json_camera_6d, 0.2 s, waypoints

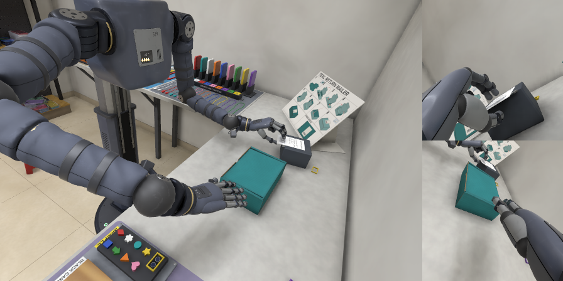R -8 186 565, 8 73 67, 81 -44 38, 28, tips 55 104 75, 27 143 97, 5 151 106, -18 142 101, -40 123 85. L 292 -7 940, 74 65 14, -60 56 57, 28, tips 15 -25 124, 24 -69 125, 6 -68 125, -10 -40 66, -22 -39 59. Base. Camera 1414, 12 -82 -56
{"right": {"position": [-0.008, 0.186, 0.565], "rotation": [-0.578, -0.516, 0.632, 0.812, -0.441, 0.383], "gripper": 0.028, "thumb": [0.055, 0.104, 0.075], "index": [0.027, 0.143, 0.097], "middle": [0.005, 0.151, 0.106], "ring": [-0.018, 0.142, 0.101], "little": [-0.040, 0.123, 0.085]}, "left": {"position": [0.292, -0.007, 0.940], "rotation": [-0.292, 0.511, -0.808, -0.602, 0.558, 0.571], "gripper": 0.028, "thumb": [0.015, -0.025, 0.124], "index": [0.024, -0.069, 0.125], "middle": [0.006, -0.068, 0.125], "ring": [-0.010, -0.040, 0.066], "little": [-0.022, -0.039, 0.059]}, "base": [0.000, 0.000, 0.000]}

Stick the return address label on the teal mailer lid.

{"right": {"position": [-0.008, 0.186, 0.565], "rotation": [-0.578, -0.517, 0.631, 0.812, -0.441, 0.383], "gripper": 0.028, "thumb": [0.054, 0.104, 0.075], "index": [0.027, 0.143, 0.097], "middle": [0.005, 0.154, 0.101], "ring": [-0.017, 0.145, 0.097], "little": [-0.040, 0.122, 0.086]}, "left": {"position": [0.292, -0.007, 0.940], "rotation": [-0.292, 0.511, -0.808, -0.602, 0.558, 0.571], "gripper": 0.020, "thumb": [0.015, -0.030, 0.124], "index": [0.024, -0.066, 0.125], "middle": [0.006, -0.064, 0.125], "ring": [-0.010, -0.041, 0.066], "little": [-0.021, -0.039, 0.059]}, "base": [0.000, 0.000, 0.000]}
